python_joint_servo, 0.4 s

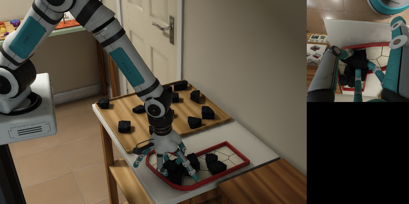R joints 30 33 115 6 26 -85, 501 -243 51, 12 -2 -99, 65 75 7, 51, tips 0 -31 147, 106 -35 135, 20 28 147, -19 28 146, -106 -34 135. Torso joints 680. Base. Camera 217 -1089 849, 23 82 -52, 96 -29 -3
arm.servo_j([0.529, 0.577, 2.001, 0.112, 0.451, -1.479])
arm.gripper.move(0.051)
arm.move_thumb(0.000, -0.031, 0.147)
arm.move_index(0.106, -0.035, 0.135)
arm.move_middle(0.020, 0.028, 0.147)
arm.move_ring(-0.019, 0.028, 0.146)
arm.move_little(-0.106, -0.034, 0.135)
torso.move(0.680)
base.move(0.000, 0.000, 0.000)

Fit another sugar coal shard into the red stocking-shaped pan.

arm.servo_j([0.554, 0.588, 2.012, 0.214, 0.419, -1.594])
arm.gripper.move(0.036)
arm.move_thumb(0.000, -0.030, 0.147)
arm.move_index(0.106, -0.034, 0.135)
arm.move_middle(0.019, 0.027, 0.146)
arm.move_ring(-0.018, 0.026, 0.146)
